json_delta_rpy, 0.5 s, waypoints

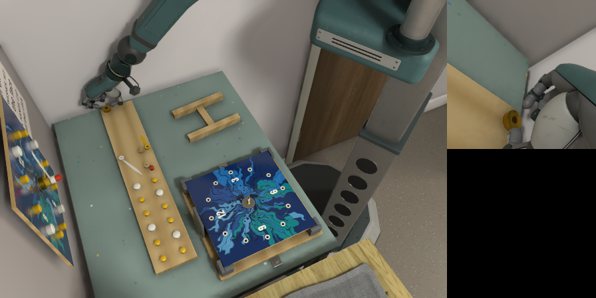R 628 448 20, 12 -6 -99, 68 73 3, 19, tips 17 23 106, 17 71 108, 6 43 75. Base. Camera -119 861 840, 35 -48 -80, -81 -59 -1

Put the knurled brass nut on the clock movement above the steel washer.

{"arm": {"position": {"x": -0.2, "y": 0.0, "z": -12.8}, "rotation": {"roll": 0.1, "pitch": 0.0, "yaw": 0.1}, "grip": 0.13, "thumb": {"thumb_x": 1.0, "thumb_y": 5.3, "thumb_z": -1.1}, "index": {"index_x": 1.0, "index_y": -5.5, "index_z": -1.1}, "middle": {"middle_x": 0.0, "middle_y": 0.0, "middle_z": -3.7}}}
